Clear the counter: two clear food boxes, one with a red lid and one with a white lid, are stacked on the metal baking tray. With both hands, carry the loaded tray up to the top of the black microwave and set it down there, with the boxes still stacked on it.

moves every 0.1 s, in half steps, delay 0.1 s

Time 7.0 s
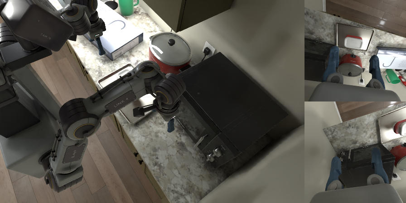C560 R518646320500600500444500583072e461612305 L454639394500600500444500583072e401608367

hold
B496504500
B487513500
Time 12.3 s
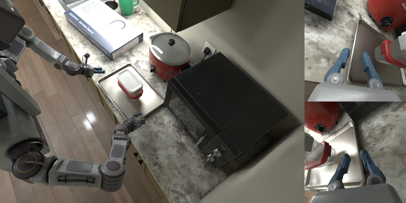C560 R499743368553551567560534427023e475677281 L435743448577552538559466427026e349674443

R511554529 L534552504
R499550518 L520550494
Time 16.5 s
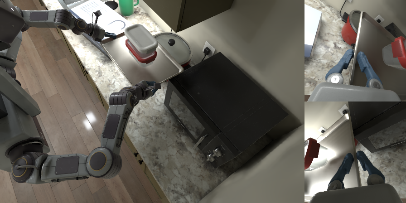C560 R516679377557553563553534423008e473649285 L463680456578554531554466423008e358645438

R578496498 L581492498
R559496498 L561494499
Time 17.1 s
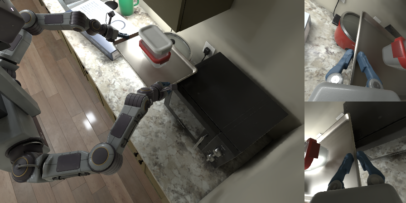C560 R530679377558552563553534422008e473651289 L477679455579553531553465423008e374645433

R501498501500502500500
hold
hold
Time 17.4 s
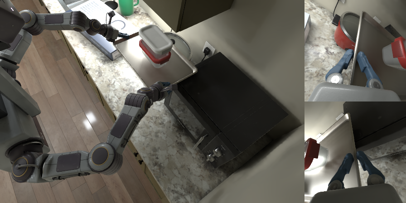C560 R530679377558552562553534422008e473651289 L477679455579553531553466422008e375645433

hold
B502497500
B505488500
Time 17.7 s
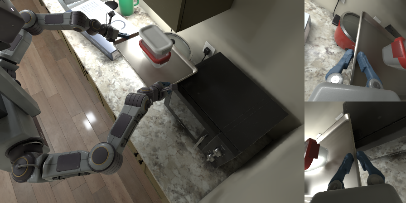C560 R530679377559552562553534422008e473651289 L477679455579553531553466422008e375645433

L503496500 B510475500
B516462499
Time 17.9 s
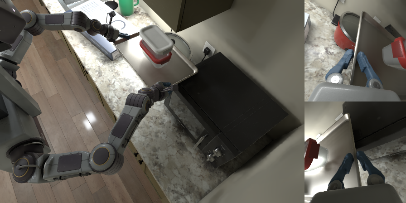C560 R532679376558552562553534422008e475651288 L479679454579553531553466422008e377645432

B520452499
B523446499
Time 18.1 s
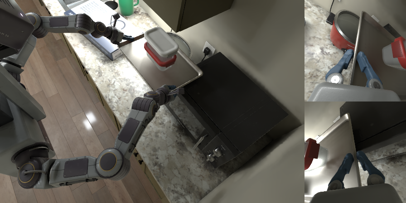C560 R539679371559552562552534422008e482651283 L486679450579553531553466422008e384645427

B523444500
R501496501 B523445500
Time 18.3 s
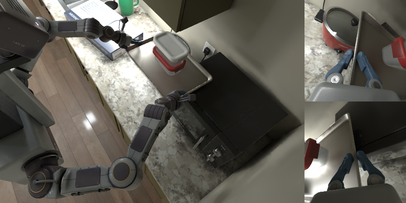C560 R549679364559552562552534422008e493651276 L497679442579553531553466422008e394645420

B521449500
B518457499
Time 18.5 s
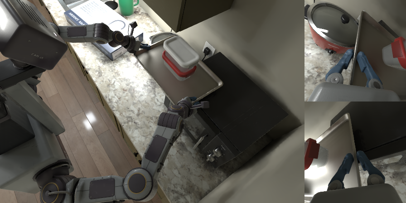C560 R561679357559552562552534422008e504651269 L508679435579553531553466422008e405645413

B514467499
B509481500
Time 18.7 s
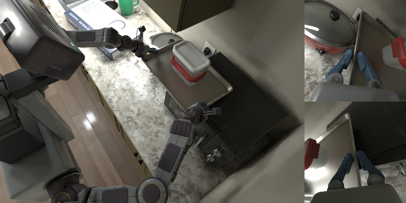C560 R570679350559552562552534422008e512651263 L517679429579553531553466422008e414645407

hold
hold
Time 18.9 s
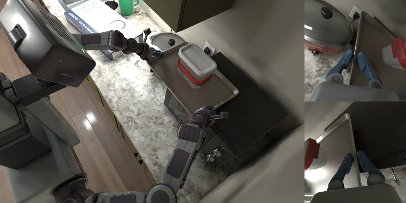C560 R575679347559552562552534422008e517651260 L522679426579553530553465422008e419645404

hold
hold
